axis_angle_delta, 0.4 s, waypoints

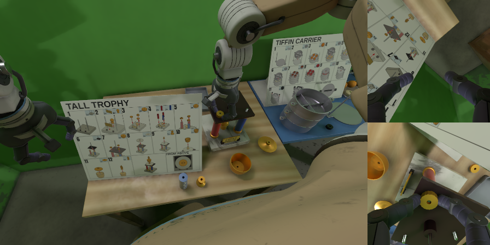R 346 -321 176, 2 -8 -100, 99 17 0, 20, tips 0 -18 145, 0 18 146. L 394 139 270, 19 10 -98, -50 87 -1, 45, tips 0 31 146, 0 -30 146. Base. Camera 85 -36 624, 52 -28 -81, -48 -88 0

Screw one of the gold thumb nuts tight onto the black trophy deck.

right position: 0.0 0.0 0.1; rotation: -0.19 -0.38 0.91 0.2; gripper: 2.7; thumb: 0.0 -0.3 0.0; index: 0.0 0.3 0.0
left position: 0.0 0.0 0.0; gripper: 4.5; index: 0.0 0.0 0.0
base: 0.0 0.0 0.0
